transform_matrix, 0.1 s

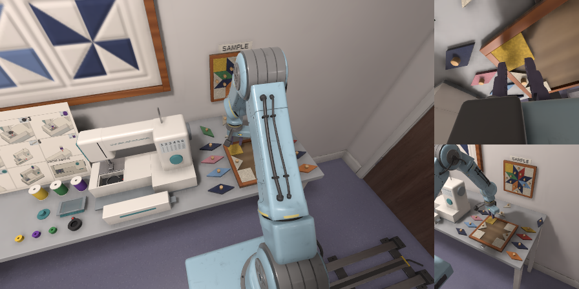R 587 -68 58, 0 0 -100, -37 -93 0, 27. Camera 16 164 717, 65 -18 -74, -27 -96 0
matrix: 0.927 -0.375 0.000 0.587 -0.375 -0.927 0.003 -0.068 -0.001 -0.003 -1.000 0.058; gripper: 0.027

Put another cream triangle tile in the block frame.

matrix: 0.965 -0.264 -0.001 0.641 -0.264 -0.965 0.003 -0.079 -0.002 -0.003 -1.000 0.053
